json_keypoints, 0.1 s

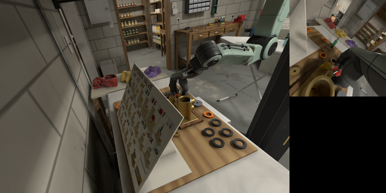R 487 167 93, 2 -2 -100, 62 -79 2, 37, tips 19 28 149, 31 84 149, 8 84 150, -13 49 79. Base. Camera 499 752 476, 24 -80 -55, -97 -20 -13
{"arm": {"points": [484.7, 168.6, 213.1, 469.1, 189.3, 92.4, 504.6, 144.2, 93.8], "thumb": [19.2, 27.8, 148.8], "index": [30.8, 84.3, 149.5], "middle": [8.1, 84.5, 150.1], "ring": [-13.4, 48.5, 79.3]}, "base": [0.0, 0.0, 0.000]}

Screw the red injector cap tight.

{"arm": {"points": [484.1, 168.2, 218.1, 468.6, 188.8, 97.4, 504.0, 143.8, 98.8], "thumb": [19.0, 28.0, 148.8], "index": [30.8, 84.4, 149.5], "middle": [8.1, 84.3, 150.0], "ring": [-13.4, 49.0, 79.4]}}
